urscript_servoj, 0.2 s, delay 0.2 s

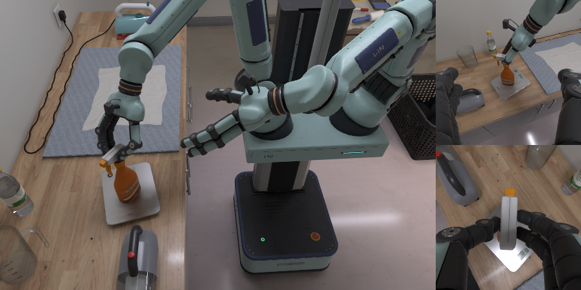R joints 73 -16 9 122 13 32 33, 318 -656 233, 44 -32 -84, -56 -83 2, 18, tips 0 -21 176, 15 20 178, -15 20 178. L joints -52 40 -3 80 38 60 -12, 380 -406 404, -26 -84 -47, -96 29 0, 152, tips 0 92 177, 15 -90 178, -15 -91 178. Torso joints 541. Camera 978 -405 972, -67 4 -74, 6 100 0
servoj([1.2662, -0.2788, 0.1583, 2.1368, 0.2190, 0.5644, 0.5777]) # right
rq_move(225) # right
set_thumb([0.000, -0.021, 0.176]) # right
set_index([0.015, 0.020, 0.178]) # right
set_middle([-0.015, 0.020, 0.178]) # right
servoj([-0.9124, 0.6959, -0.0542, 1.3904, 0.6601, 1.0463, -0.2025]) # left
rq_move(0) # left
set_thumb([0.000, 0.092, 0.177]) # left
set_index([0.015, -0.090, 0.178]) # left
set_middle([-0.015, -0.091, 0.178]) # left
set_torso([0.541])

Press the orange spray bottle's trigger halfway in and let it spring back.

servoj([1.2618, -0.2778, 0.1542, 2.1473, 0.2281, 0.5479, 0.5740]) # right
rq_move(249) # right
set_thumb([0.000, -0.001, 0.168]) # right
set_index([0.015, 0.003, 0.172]) # right
set_middle([-0.015, 0.003, 0.171]) # right
servoj([-0.9122, 0.6954, -0.0539, 1.3916, 0.6607, 1.0459, -0.2032]) # left
set_index([0.015, -0.090, 0.179]) # left
